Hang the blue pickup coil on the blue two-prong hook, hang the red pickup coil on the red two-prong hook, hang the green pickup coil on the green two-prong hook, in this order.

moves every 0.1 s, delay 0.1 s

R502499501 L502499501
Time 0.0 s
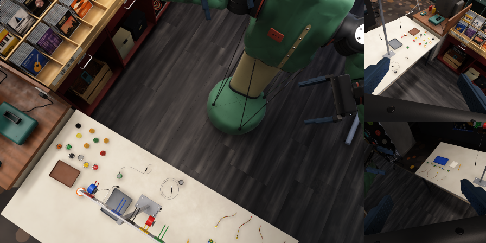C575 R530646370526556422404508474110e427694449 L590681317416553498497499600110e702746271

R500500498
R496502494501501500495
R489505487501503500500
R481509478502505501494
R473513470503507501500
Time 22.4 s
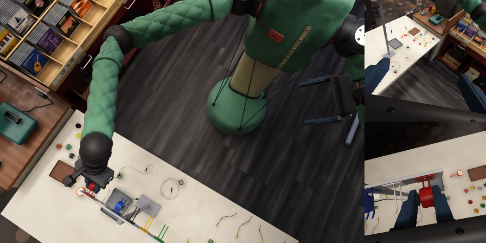C575 R423714252472583452413500550024e436716397 L590681317416554498497499600110e702745271

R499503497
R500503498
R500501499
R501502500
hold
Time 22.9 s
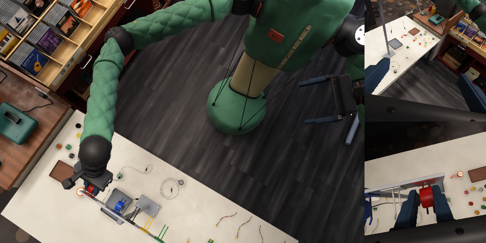C575 R423715251472583451413500550024e437716396 L590681317416554498497499600110e702745271

hold
hold
hold
R501500501
R501498501500500500517
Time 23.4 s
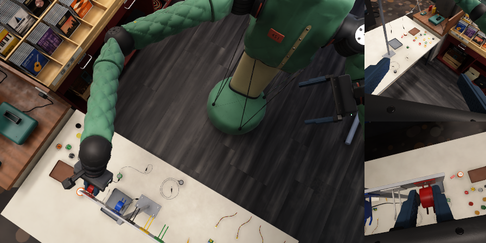C575 R423715251471583451413500550024e437716396 L590681317416554498497499600110e702746271

hold
hold
R502497502
R503496503
R503494504
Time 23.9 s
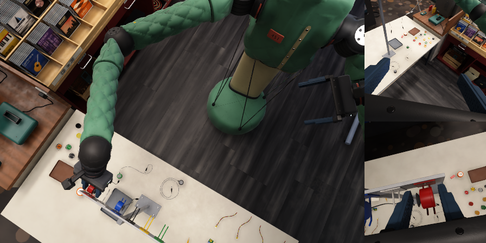C575 R423715251472583452414500550041e437716396 L590681317416554498497499600110e702745271

R504491505
R506486508
R509481512
R512482520500499500500
R515487527500497500504
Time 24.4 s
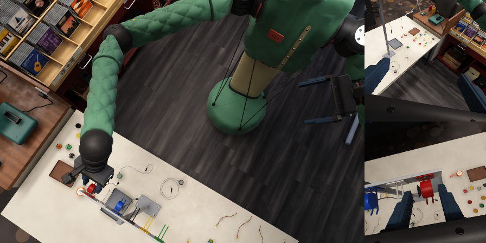C575 R426709256472583451413500550041e435714400 L590681317416554498497499600110e702745271

R516498535500495500500
R517510539501494499505
R514522541501494499500
R511531538500493500500
R507540535500492500500
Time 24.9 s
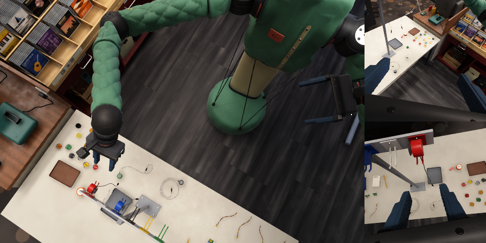C575 R432714274476583449409499542046e430718415 L590681317416553498497499600110e702745271

R504544530501492499500
R500547525501492499500
R498549522500493500500e498517528 L503499500
R496549519500493500500e499515525
R494549516500492500500e500514521
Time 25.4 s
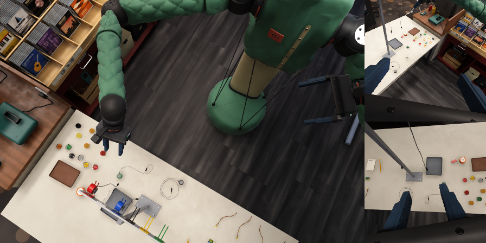C575 R432739288483583446404499529046e427727437 L590681317416554498497499600110e702746271

R492550513500492500500e501514516
R491550512501493500500
R490552510501493500500
R490551508500493500500
R489552506500493500500
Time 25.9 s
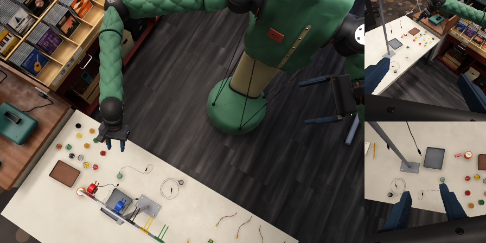C575 R427767294491583446401499516046e427733449 L590681317416554498497499600110e702746271

R488551504500492500500
R489549502500492500500
R488550502500493500500e503516492
R488550500500493500500e504518489
R487551499500493500500e505521487
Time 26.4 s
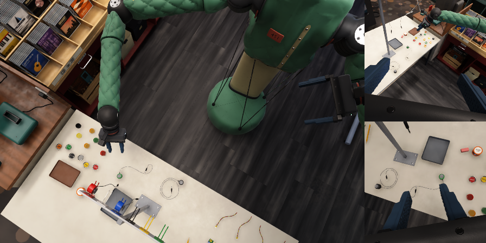C575 R419798295500584445400500500046e429743452 L590681317416554498497499600110e702746271

R487549498500493500500e505521483
R487549497500493500500
R488549495500493500500
R487551494500493501500
R487550492500493501500
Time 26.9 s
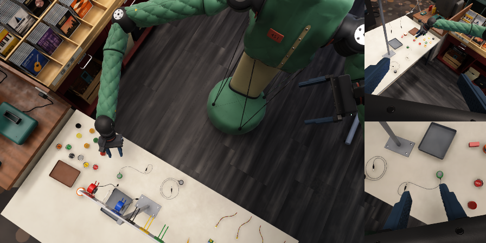C575 R412823293507584446401500488046e431751447 L590681317416554498497499600110e702746271

R488549491500493500500
R488548489500493500500
R488548488500493501500
R488548486500493501500
R488546485500494501500
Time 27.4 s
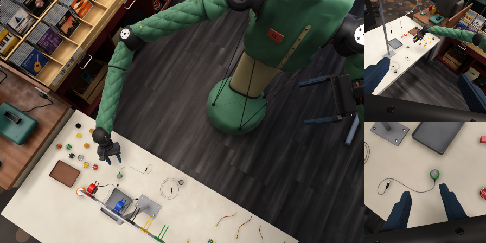C575 R403853286515584448404500473046e439768429 L590681317416554498497499600110e702746271

R490542485500494500500
R492534486500495501500
R495523490500496501500
R498513494
R499503498 L502498502
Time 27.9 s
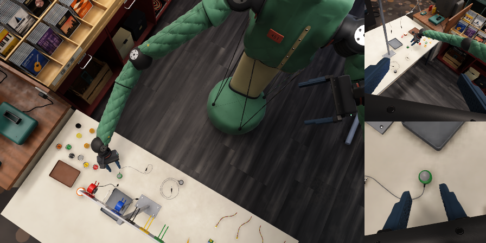C575 R399871279519584449406500465046e448777411 L590681316416554498497499600110e702746271

hold
R501497501
hold
hold
hold
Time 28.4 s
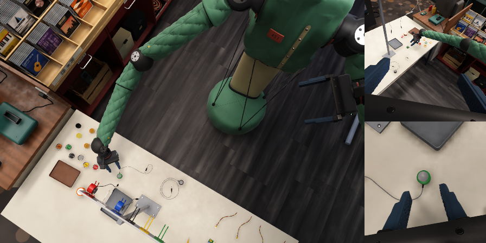C575 R399871279519584449406500465046e449778410 L590681317416554498497499600110e702746271

R501497501
R500497501
hold
R501497501
hold
hold
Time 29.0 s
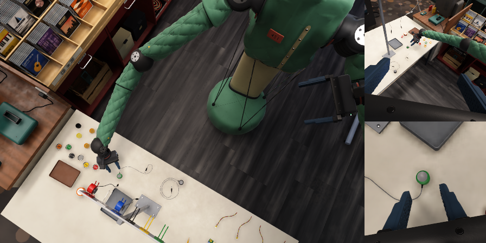C575 R399871279519584449406500465046e449778410 L590681317416554498497499600110e702746271

R503500497
R506503492500501500497
R509509486500502500500
R510513483
R510515485500502501500
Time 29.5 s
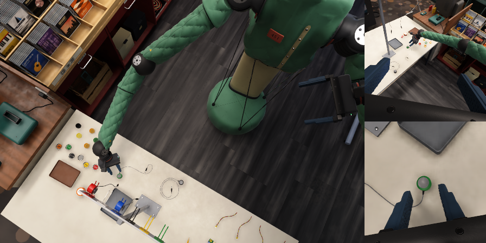C575 R401875275518584449406500467043e451779405 L590681317416554498497499600110e702746271

R507515490
R504515496
R504513498
R503508500
R503504500
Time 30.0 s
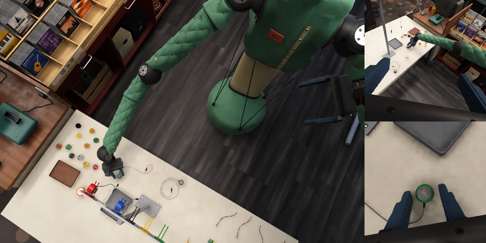C575 R403884270517584449405500468043e460783393 L590681317416554498497499600110e702745270

R502500502
hold
hold
R502496502500500500478
hold
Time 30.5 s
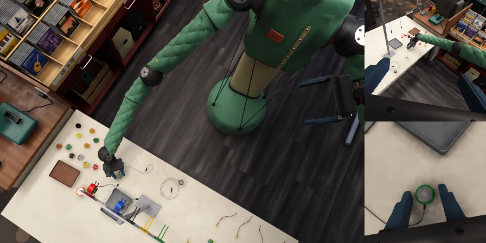C575 R403885270517584449405500468043e460783392 L590681317416554498497499600110e702745270

hold
hold
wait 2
R502493501
R502488501
R501480503
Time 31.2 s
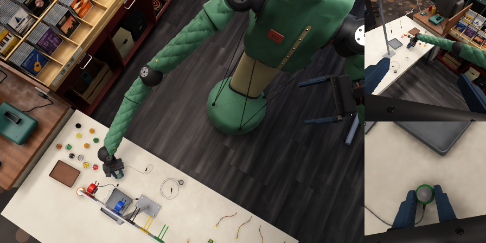C575 R403885270517584449405500468029e460783392 L590681317416554498497499600110e702745270

R502472505
R504463508
R507461510
R506467510
R505477507
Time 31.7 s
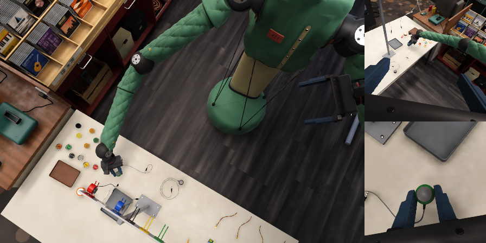C575 R405869273517584449405499468029e450778407 L590681317416554498497499600110e702745270

R504488504
hold
R502498500
hold
hold
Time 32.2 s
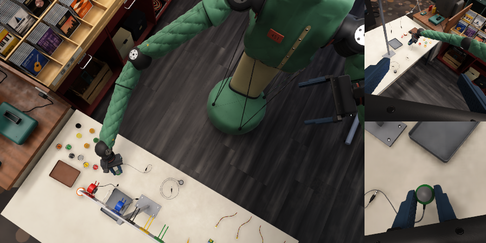C575 R406866274517584449405500468029e447775411 L590681316416554498497499600110e702746271

hold
R502493502498501500500
R504488503495501500500
R506479506491501500500
R509471508487501500500
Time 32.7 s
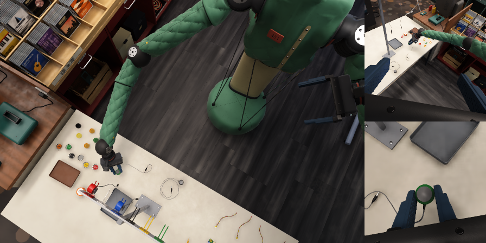C575 R407862275517581443405498469029e445775418 L590681317416554498497499600110e702745271

R511462509484502500500
R514459509482502500500
R516456507481502500500
R519456504480502500500
R520455502480502500500
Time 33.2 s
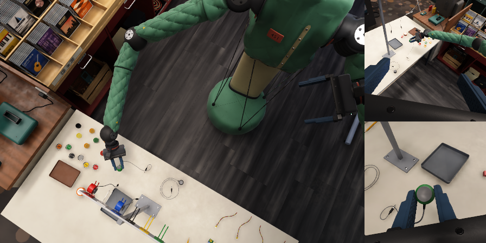C575 R414841279514558420404488475029e440774441 L590681317416554498497499600110e702746271

R521456501481502501500
R523455500481501501500
R525454498480501502500
R527453496480502502500
R528453494480502502500
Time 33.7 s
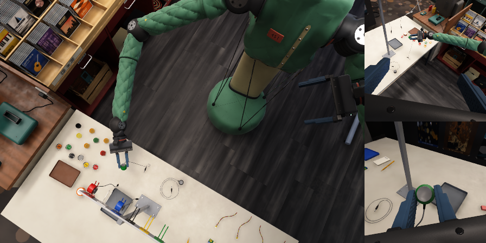C575 R425818278510529405404479484029e443781454 L590681317416554498497499600110e702746271

R530451493481502502500
R530452492481503502500
R531451491482503503500
R532453490483503503500
R532451488484503504500
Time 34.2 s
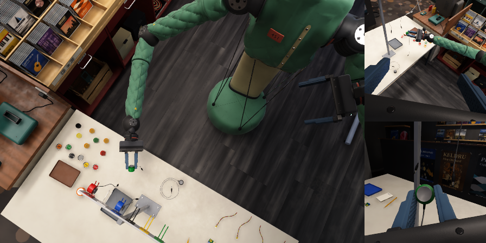C575 R439796274505500400404472495029e454796455 L590681317416554498497499600110e702746271

R533452487485503504500
R532452486486504503500
R532454485487504503500
R532454485488504503500
R533455484489505503500
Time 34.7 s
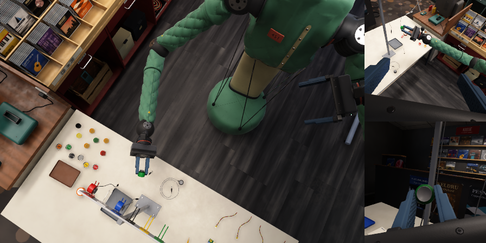C575 R456772267500475403406466509029e466810445 L590681317416554498497499600110e702746271

R532454483491505503500e496492467
R532454482492505503500
R530456482493505502500
R531455481493506501500
R529456480494506501500
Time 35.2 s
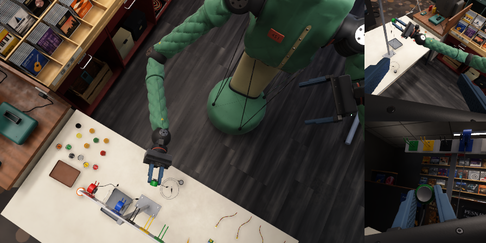C575 R473746256491459409410465525029e462803426 L590681317416554498497499600110e702746271

R528457479495506501500
R526457478496507501500
R524457477496507500500
R521458475496507500500
R518459473497507499500
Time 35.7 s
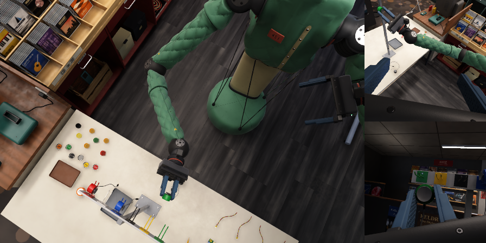C575 R486725243480451415414467539029e464796403 L590681316416554498497499600110e702746271

R513461474497506499500
R507467477498505499500
R502476484498504499500
R499485491
R499493497
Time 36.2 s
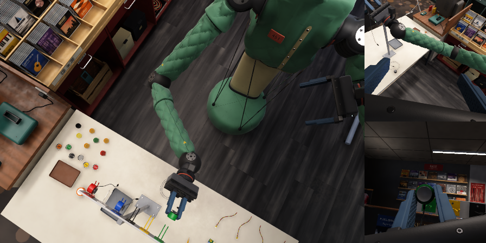C575 R490711231473449419417470547029e469791387 L590681316415553498497499600110e702745270

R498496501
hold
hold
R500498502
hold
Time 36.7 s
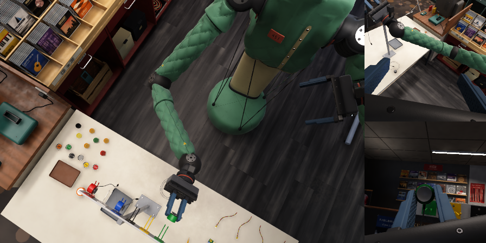C575 R490710231473449419417470547029e470790385 L590681316416553498497499600110e702745271

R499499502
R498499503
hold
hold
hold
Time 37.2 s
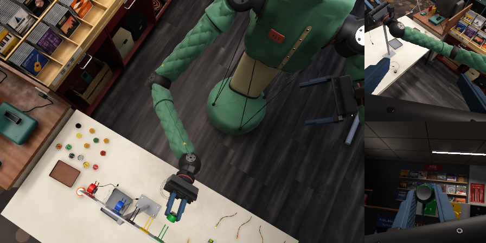C575 R490710231473449419417470547029e470790386 L590681316415553498497499600110e702745270

hold
hold
hold
R499498501
R497499499
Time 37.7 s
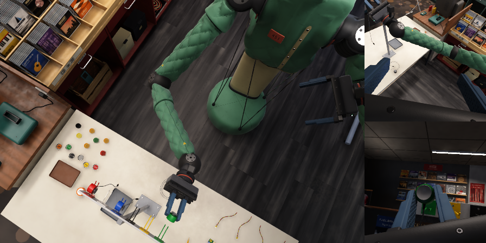C575 R490710231473449419417470547029e470790386 L590681316415553498497499600110e702745270

R495499495499499499500
R493499492
R491499488500499500500
R490499486500499500500
R490499486
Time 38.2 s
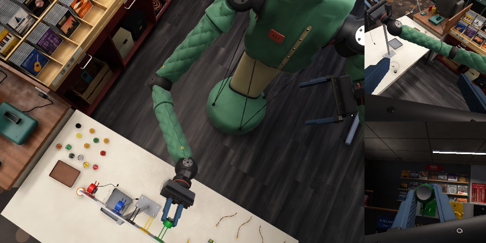C575 R486710226473448419416471546029e471789383 L590681316416553498497499600110e702745271

R492499488
R493501491
R495503494
R497504497
R497503499
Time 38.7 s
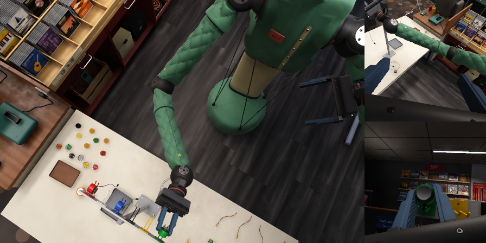C575 R483712219474448418416471546029e474789379 L590681316415553498497499600110e702745270

R497502500
hold
R499499502
hold
hold
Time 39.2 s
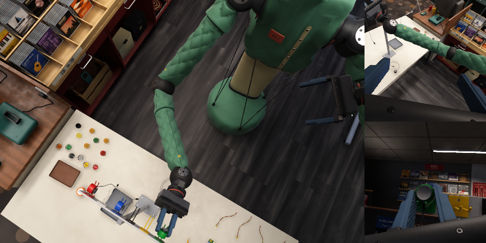C575 R482713218474448419416471546029e475789379 L590681316415553498497499600110e702745270

hold
hold
R500499502500500500515
hold
hold
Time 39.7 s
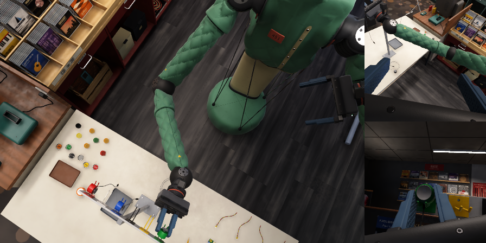C575 R483714218474448419416471546031e475789379 L590681316415553498497499600110e702745270

hold
R500497503
R501497506
R503497509
R506498514
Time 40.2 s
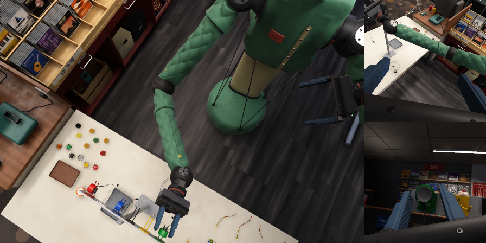C575 R483714219474448418416471546044e474790379 L590681316415553498497499600110e702745270

R509498518
R511498523
R514498527
R516498532
R518498533
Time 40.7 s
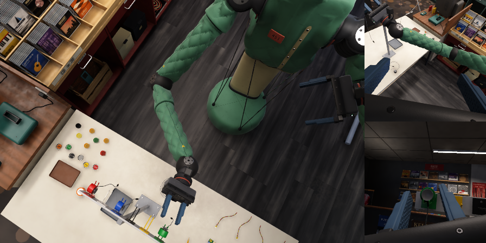C575 R489714230474449418416471546044e472792386 L590681316415553498497499600110e702745270

R518499533
R516498530
R510498522
R506498513
R503498506
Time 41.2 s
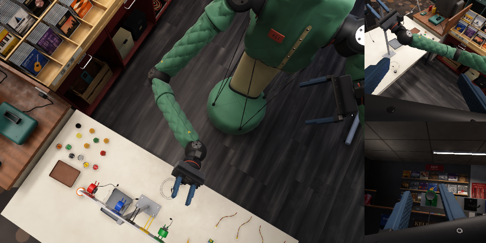C575 R497714244474449418416471546044e468795395 L590681317415553498497499600110e702746271

hold
hold
hold
hold
R500498503
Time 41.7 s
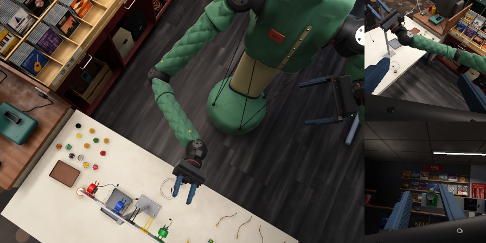C575 R497714244474448418416471546044e468795395 L590681316416553498497499600110e702746270

hold
hold
hold
hold
hold
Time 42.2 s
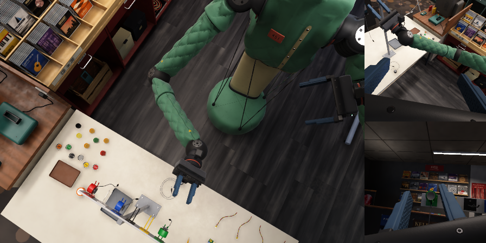C575 R497714244474448419416471546044e468795395 L590681316416553498497499600110e702746271

hold
hold
hold
